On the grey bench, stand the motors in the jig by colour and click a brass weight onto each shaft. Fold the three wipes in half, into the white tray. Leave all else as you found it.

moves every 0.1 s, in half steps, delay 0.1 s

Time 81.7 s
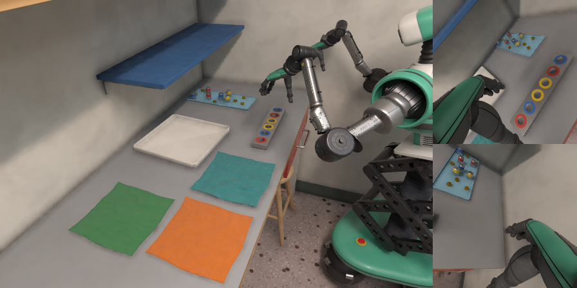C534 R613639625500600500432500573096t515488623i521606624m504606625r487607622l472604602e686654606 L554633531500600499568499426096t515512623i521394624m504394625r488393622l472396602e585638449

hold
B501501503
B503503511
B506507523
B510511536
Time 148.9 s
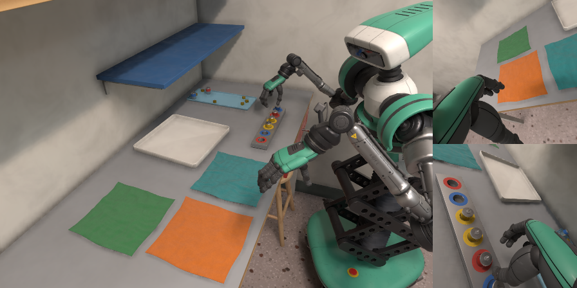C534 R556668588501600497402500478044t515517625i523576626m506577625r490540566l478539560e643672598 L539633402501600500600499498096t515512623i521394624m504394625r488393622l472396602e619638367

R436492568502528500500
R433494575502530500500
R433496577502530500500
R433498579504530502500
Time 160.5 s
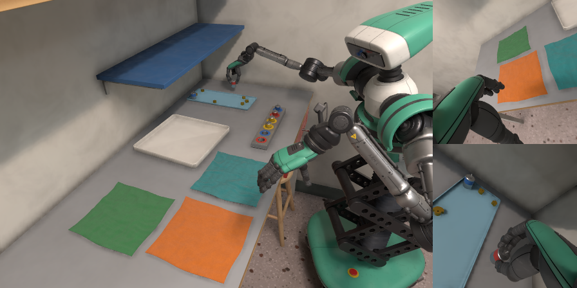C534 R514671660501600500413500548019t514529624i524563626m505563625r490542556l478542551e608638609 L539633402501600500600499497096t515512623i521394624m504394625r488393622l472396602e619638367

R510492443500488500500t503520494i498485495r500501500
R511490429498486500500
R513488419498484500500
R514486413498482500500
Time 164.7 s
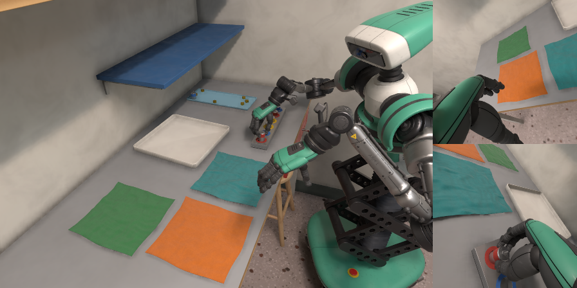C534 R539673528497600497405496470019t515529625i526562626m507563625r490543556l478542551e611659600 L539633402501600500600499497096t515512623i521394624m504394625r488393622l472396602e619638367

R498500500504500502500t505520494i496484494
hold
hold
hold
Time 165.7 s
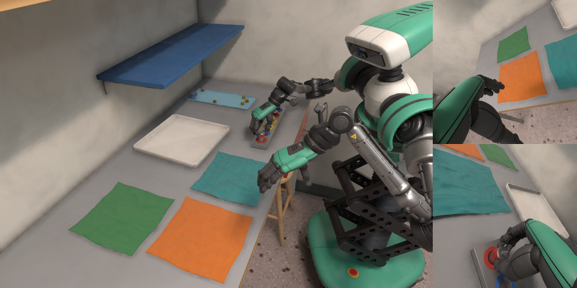C534 R538673528496600499405496470019t516528625i525562626m507562625r490543556l478542551e611659600 L539633402501600500600499497096t515512623i521394624m504394625r488393622l472396602e619638367

R502504500
R500504500
R500506500
R500508500
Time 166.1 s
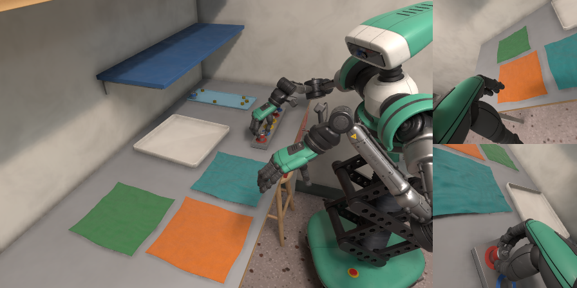C534 R538674528496600499405496470019t516528625i525562626m507562625r490543556l478542551e611659600 L539633402501600500600499497096t515512623i521394624m504394625r488393622l472396602e619638367

R500510500t502520494m500495498
R500508500
R500506500
R500504500
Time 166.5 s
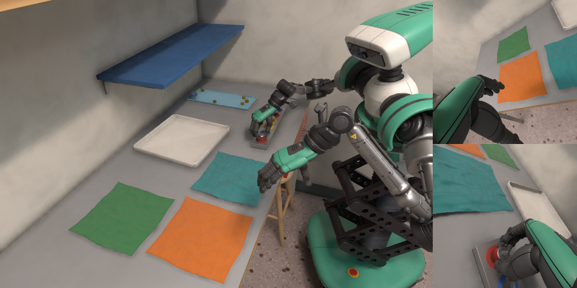C534 R538676528496600499405496470019t515528625i525562626m507563625r490543556l478542551e612660600 L539633402501600500600499497096t515512623i521394624m504394625r488393622l472396602e619638367

hold
hold
hold
Rt502510498i498492498m500497499
Rt501500500i500499500m500499500
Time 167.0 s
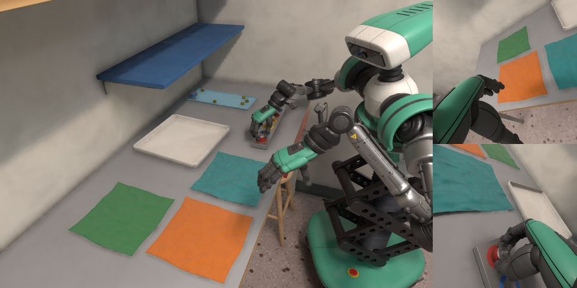C534 R538677528496600499405496470019t515528625i525562626m507563625r490543556l478542551e612660600 L539633402501600500600499497096t515512623i521394624m504394625r488393622l472396602e619638367

Rt500499500i500501500m500501500
Rt500499500i500502500m500502500
Rt500499500i500502500m500503500
Rt500498500i500503500m500503500
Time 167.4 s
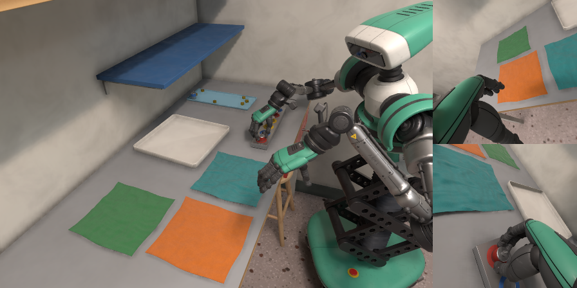C534 R538677528496600499405496470024t516526625i525565626m507565625r490543556l478542551e612660600 L539633402501600500600499497096t515512623i521394624m504394625r488393622l472396602e619638367

Rt500493499i499509499m500508500r500498503l500499503
Rt500491499i499512499m500511500r500497504
Rr500498507l501498506
Ri499504500l501499503
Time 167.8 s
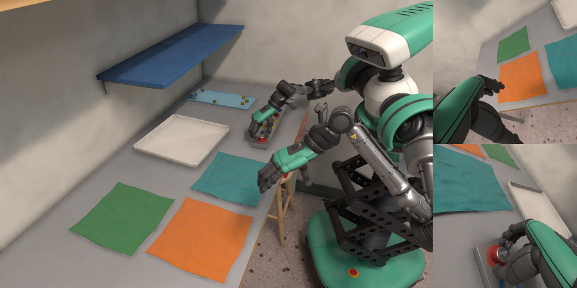C534 R538677528496600499405496470043t515518624i525576625m507575626r490540560l478540554e612660600 L539633402501600500600499497096t515512623i521394624m504394625r488393622l472396602e619638367

Rt500499500r500499503
Rr500500502l500500502
Rr500500502
Rr500500502
Rr500500502l501500502
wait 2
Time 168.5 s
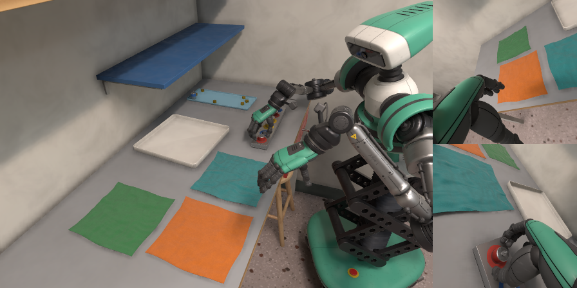C534 R538677528496600499405496470045t515517624i524576625m507577626r490540566l479539559e612660600 L539633402501600500600499497096t515512623i521394624m504394625r488393622l472396602e619638367

R500492500
R500482502t500501500
R500470504
R499462510500502500500m500499500
R497460522500504500500
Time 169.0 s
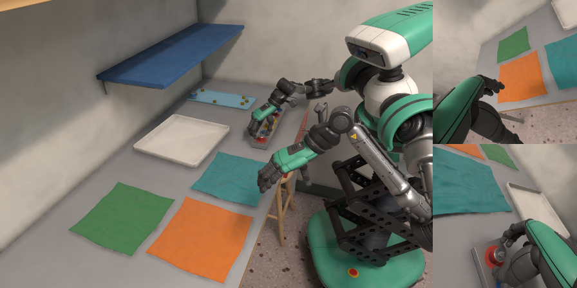C534 R538673529496600499405496470044t515517624i524576625m507577626r490540566l479539559e611658600 L539633402501600500600499497096t515512623i521394624m504394625r488393622l472396602e619638367

R494462536502508500500
R490470557502512500500
R487480573500516498500
R484488587500518498500
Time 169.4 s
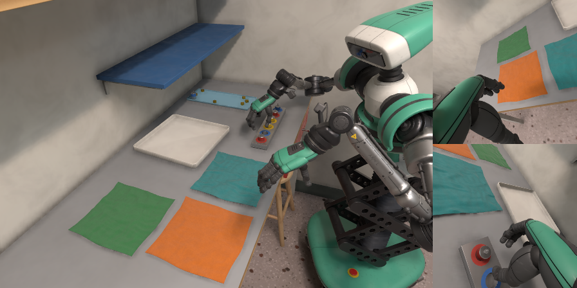C534 R536666537496600500403496476044t515517624i524576625m507576625r490540566l479539559e613654604 L539633401501600500600499497096t515512623i521394624m504394625r488393622l472396602e619638367

R484494593500518498500e541464537
R484496597500520500500
R482496597500520500500
R482494597500520498500
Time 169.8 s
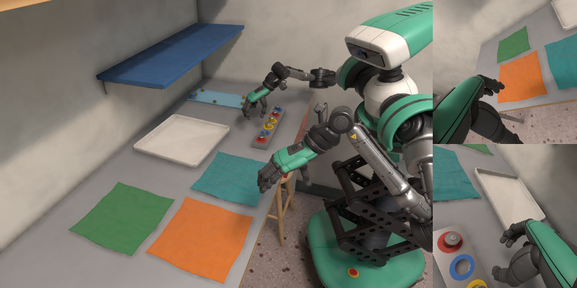C534 R533665556497600500401497490044t515517624i524576625m507576625r490540566l479539559e621647611 L539633402501600500600499497096t515512623i521394624m504394625r488393622l472396602e619638367

R482496597502520498500
R484496597502520500500
R482496597502520500500
R482496597500520500500
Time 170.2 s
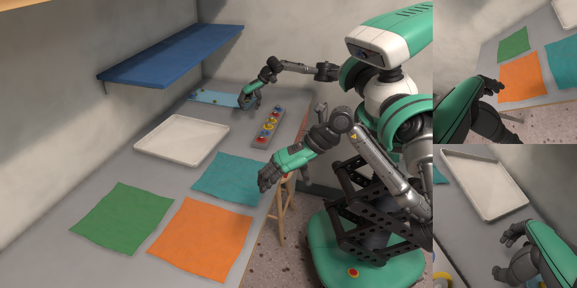C534 R529665576498600500400498503044t515517624i524576625m507576625r490540566l479539559e627641614 L539633402501600500600499497096t515512623i521394624m504394625r488393622l472396602e619638367

R482496597500520498500
R482496597500522500500
R484498597502522500500
R484500599502522500500
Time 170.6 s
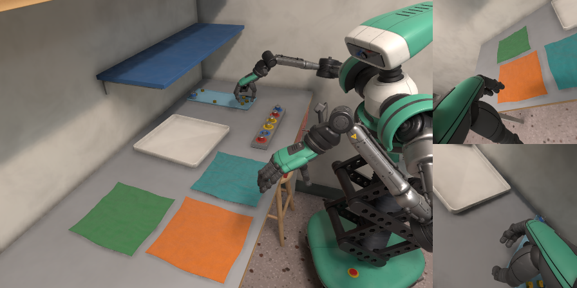C534 R525664596499600500402499518044t515517624i524576625m507576625r490540566l479539559e628638616 L539633402501600500600499497096t515512623i521394624m504394625r488393622l472396602e619638367

R484500599502522500500
R482502599500522500500
R482504597502522500500
R482504597502522502500
